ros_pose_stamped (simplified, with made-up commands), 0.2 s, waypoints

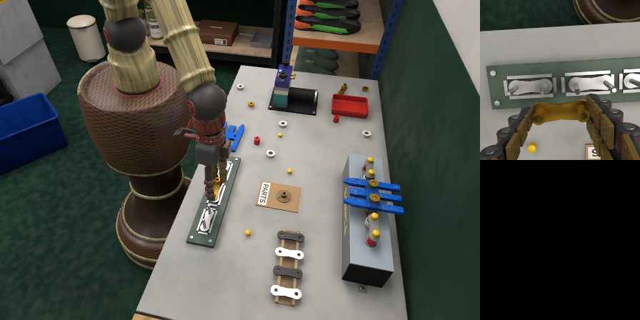R 400 -400 922, 0 0 -100, 8 100 0, 62. Base. Camera 562 -970 1623, -11 69 -72, 99 16 0
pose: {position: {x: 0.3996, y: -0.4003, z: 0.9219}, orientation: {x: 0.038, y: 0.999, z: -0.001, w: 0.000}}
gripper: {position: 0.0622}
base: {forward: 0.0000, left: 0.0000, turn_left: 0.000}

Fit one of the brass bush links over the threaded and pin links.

pose: {position: {x: 0.3893, y: -0.4000, z: 0.9161}, orientation: {x: 0.047, y: 0.999, z: 0.000, w: 0.000}}
gripper: {position: 0.0532}
base: {forward: 0.0001, left: 0.0002, turn_left: 0.000}
